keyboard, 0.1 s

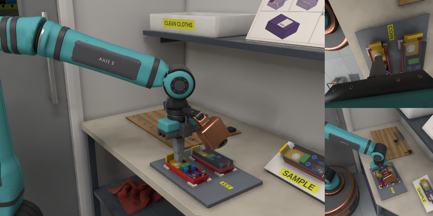R 40 432 872, 0 100 0, 83 0 55, 0. Camera 482, -1 31 95, 100 2 0

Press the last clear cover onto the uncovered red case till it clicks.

> f3
